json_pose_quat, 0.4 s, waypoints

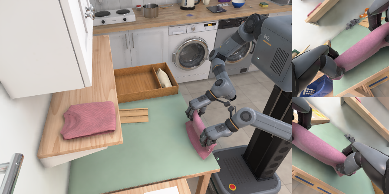R 458 -4 900, 21 4 -98, 98 1 21, 8, tips 17 34 122, 25 59 125, 6 59 124, -14 43 56. L 452 161 898, 20 -3 -98, -98 -3 -20, 10, tips 18 -33 123, 25 -61 124, 6 -59 124, -14 -43 57. Base. Camera 803 715 1699, -10 -76 -64, -98 17 -5
{"right": {"position": [0.458, -0.004, 0.900], "rotation": [0.062, 0.698, 0.708, 0.087], "gripper": 0.008, "thumb": [0.017, 0.034, 0.122], "index": [0.025, 0.059, 0.125], "middle": [0.006, 0.059, 0.124], "ring": [-0.014, 0.043, 0.056]}, "left": {"position": [0.452, 0.161, 0.898], "rotation": [0.060, -0.711, 0.695, -0.085], "gripper": 0.010, "thumb": [0.018, -0.033, 0.123], "index": [0.025, -0.061, 0.124], "middle": [0.006, -0.059, 0.124], "ring": [-0.014, -0.043, 0.057]}, "base": [0.000, 0.000, 0.000]}

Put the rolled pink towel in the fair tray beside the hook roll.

{"right": {"position": [0.478, -0.003, 0.992], "rotation": [0.063, 0.698, 0.708, 0.087], "gripper": 0.000, "thumb": [0.018, 0.045, 0.120], "index": [0.024, 0.053, 0.123], "middle": [0.006, 0.051, 0.122], "ring": [-0.013, 0.043, 0.056]}, "left": {"position": [0.473, 0.161, 0.990], "gripper": 0.000, "thumb": [0.018, -0.043, 0.120], "index": [0.025, -0.055, 0.122], "middle": [0.006, -0.054, 0.122], "ring": [-0.013, -0.043, 0.056]}}
